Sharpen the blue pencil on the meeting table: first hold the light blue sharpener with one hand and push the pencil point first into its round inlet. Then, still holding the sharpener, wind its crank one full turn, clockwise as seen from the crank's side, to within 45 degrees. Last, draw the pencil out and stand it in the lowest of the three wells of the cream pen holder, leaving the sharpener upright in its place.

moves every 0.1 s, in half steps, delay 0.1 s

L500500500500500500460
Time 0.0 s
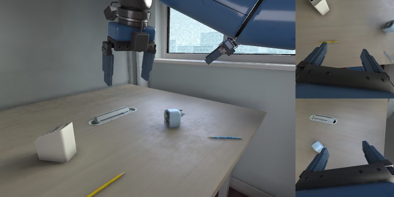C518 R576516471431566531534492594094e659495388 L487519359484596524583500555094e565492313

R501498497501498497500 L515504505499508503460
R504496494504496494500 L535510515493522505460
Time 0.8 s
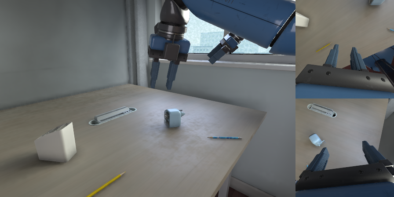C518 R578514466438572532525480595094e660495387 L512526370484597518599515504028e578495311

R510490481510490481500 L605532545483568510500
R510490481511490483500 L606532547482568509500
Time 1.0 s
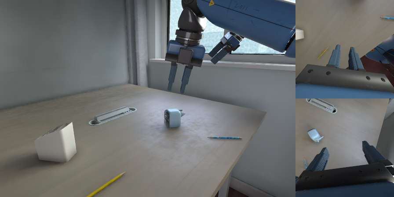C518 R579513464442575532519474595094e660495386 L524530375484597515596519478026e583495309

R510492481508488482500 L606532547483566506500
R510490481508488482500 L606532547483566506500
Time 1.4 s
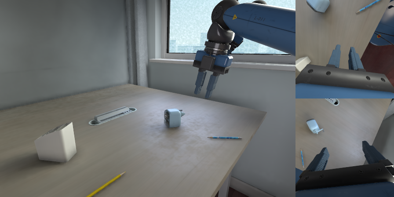C518 R582511460450580533507465594094e659495385 L547537385484598510571518432026e587496307

R511490483508488482500 L604532548484568502500
R510490481507488483500 L604530548484566502500
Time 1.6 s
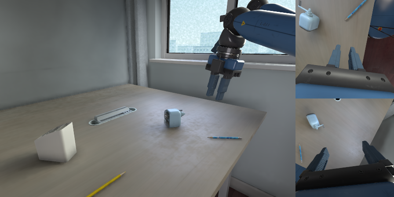C518 R583510458454582534500462593094e659495385 L559541390484599507550514415026e588496308

R509490484505490483500 L596528544485560501500
R508492487505492485500 L584524538487554498500
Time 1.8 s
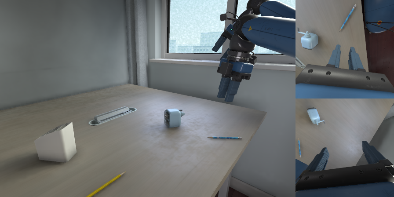C518 R584509456458584534494460591094e659495385 L570544395485599505527509404026e588495312

R506494487504492488500 L569520533489544498500
R507496489503494490500 L558516526491536499500
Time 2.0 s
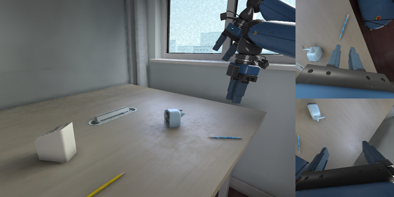C518 R585508455461586534489459590094e658495386 L579547399485599502508504400026e589495316

R504496494502496495500 L538510516496524499500
R503498497501498497500 L515504507497510499500
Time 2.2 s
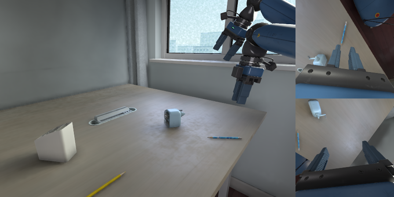C518 R585507454463586534485458590094e658495386 L585548401485599501496500400026e590494320

R499500498
hold
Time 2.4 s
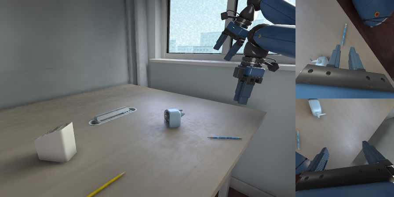C518 R586507454464587534485458589094e658495385 L586549401486599501493500400026e591494321

hold
hold
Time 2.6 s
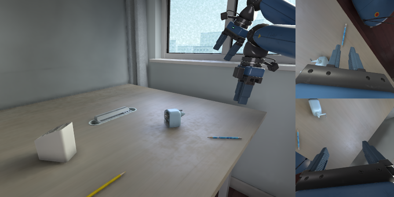C518 R585507454464587534485458589094e658495385 L586549401486599501493500400026e591494321

L500500500
R502508499e500510500 L500508500e499510498
R502524499e500524500 L500522500e499524498
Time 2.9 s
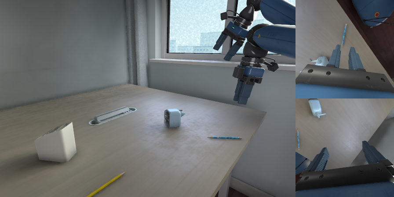C518 R585507454464587534485458589094e658495385 L586549401486599501494500400026e590494321

R500538500e500536500 L499538498e499538498
R500548500e501542497 L500548500e499542498
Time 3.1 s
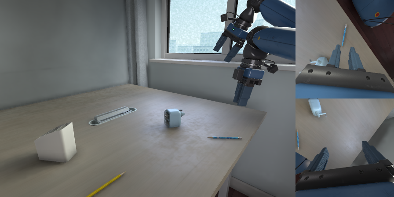C518 R585510454464587534485458589094e658497385 L586551401486599501494500400026e590496321

R500554500e505544496 L500552500e500542500
R500546500e502542499 L500546500e500542500
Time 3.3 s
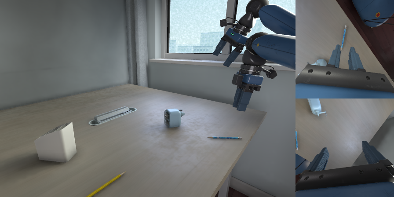C518 R585515454464587534485458589094e658502385 L586557401486599501494500400026e590501321

R500540500e500542500 L500540500e500542500
R500538500e498542501 L500540500e500542500
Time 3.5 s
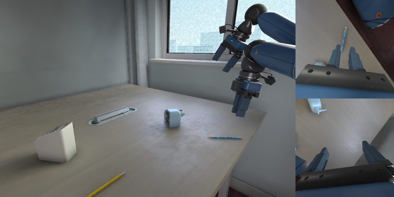C518 R585521454464587534485458590094e658507385 L586562401486599501494500400026e590505321

R500538500e498542501 L500538500e500542500
R500538500e498542501 L500540500e500542500
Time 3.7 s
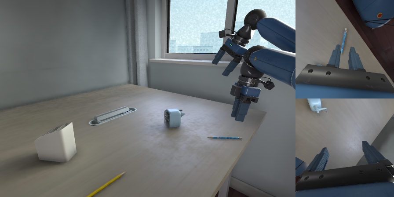C518 R585526454464587534485458589094e658511385 L586567401486599501494500400026e590510321

R500536500e498542501 L500538500e500542500
R500528500e495540504 L500528500e500540500
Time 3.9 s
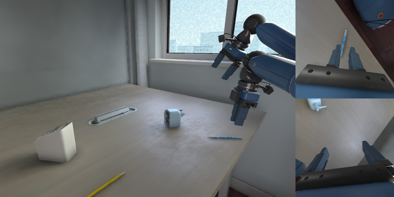C518 R585530454464587534485458589094e658516385 L586571401486599501494500400026e590515321

R500514500e497522503 L500512500e500524500
hold
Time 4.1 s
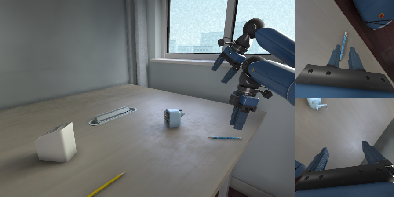C518 R585533454464587534485458589094e658521385 L586575401486599501494500400026e590519321

hold
hold
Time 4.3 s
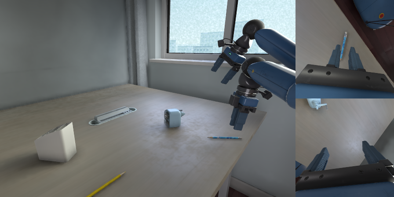C518 R585534454464587534485458589094e658521386 L585575401486599501494500400026e590520321

hold
L500516500500500500496
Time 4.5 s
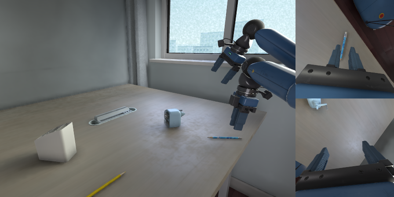C518 R585534454464587534485458589094e658521385 L586575401486599501494500400026e590520321

L501532502
L501544502
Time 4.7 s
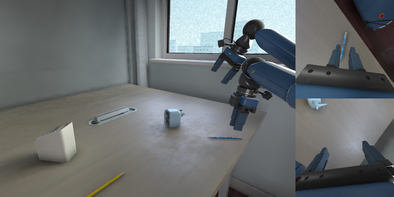C518 R585534454464587534485458589094e658521385 L586576401486599501494500400026e590520321

L499548503
L498540501502500499500
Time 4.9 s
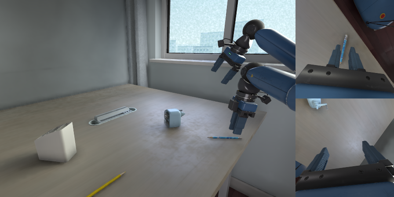C518 R585534454464587534485458589094e658521385 L586581402486599500494500400026e591520322

L500526500
L501514497
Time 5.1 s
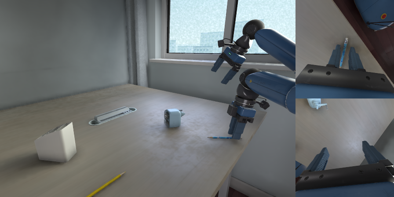C518 R585534454464587534485458589094e658521385 L585586402486599501494500400026e590520322

hold
hold
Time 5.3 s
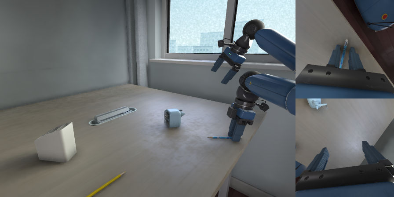C518 R585534454464587534485458589094e658521385 L585587402486599501494500400026e590520322

R500500500 L501504502500500500478
hold
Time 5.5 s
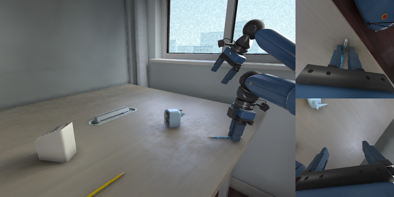C518 R585534454464587534485458589094e658521385 L585587402486599501494500400022e590520322

hold
hold
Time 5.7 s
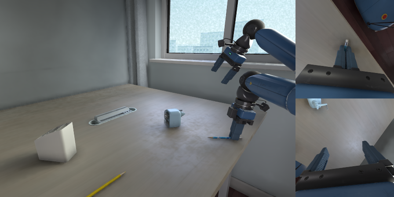C518 R585534454464587534485458589094e658521385 L585587402486599501494500400006e590520322

hold
hold
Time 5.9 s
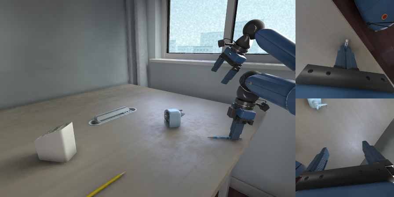C518 R585534454464587534485458589094e658521385 L586587402486599501494500400005e590520322

hold
L497484499
R496502499 L491464499500506500500
